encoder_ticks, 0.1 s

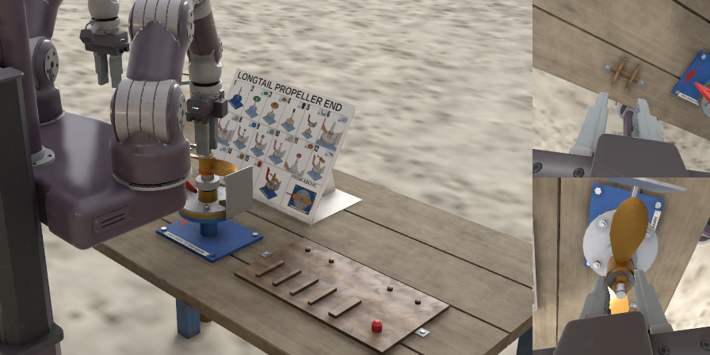R joints -38 45 15 81 1 38 104, 429 100 219, 0 1 -100, -92 -38 0, 30. L joints 33 33 1 106 0 40 -18, 401 414 307, 0 0 -100, 26 -96 0, 30. Torso joints 858. Base. Camera -705 -1216 945, 64 64 -42, 71 -71 0
1619,2563,2223,2965,2059,2483,3236,30,2428,2427,2061,3252,2048,2498,1841,30,858,0,0,2048

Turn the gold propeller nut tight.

1619,2566,2224,2956,2061,2493,2899,30,2428,2427,2061,3251,2048,2498,1841,30,859,0,0,2048
